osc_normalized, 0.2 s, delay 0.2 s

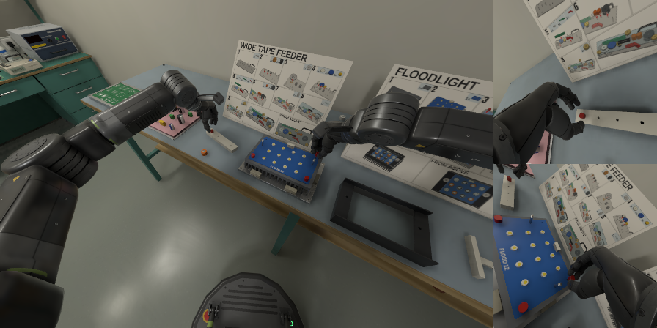R 512 -186 84, 3 0 -100, 98 18 3, 4, tips 15 35 124, 23 55 125, 6 54 125, -10 43 56, -22 41 51. L 669 187 49, 1 0 -100, -99 14 0, 31, tips 15 -24 124, 24 -70 125, 6 -70 125, -10 -40 66, -21 -39 59. Base. Head 4 42. Camera 151 6 451, 63 5 -77, 7 -100 -1

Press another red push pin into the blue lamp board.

[0.011, -0.001, -0.013, 0.000, 0.000, 0.000, 1.00, 0.000, 0.000, 0.000, 0.000, 0.000, 0.000, 0.000, 0.000, 0.000, 0.000, 0.000, 0.000, 0.000, 0.000, 0.000, 0.000, 0.000, 0.000, 0.000, 0.000, 0.000, 0.35, 0.000, 0.000, 0.000, 0.000, 0.000, 0.000, 0.000, 0.000, 0.000, 0.000, 0.000, 0.000, 0.000, 0.000, 0.000, 0.000, 0.000, 0.000, 0.000, 0.000]
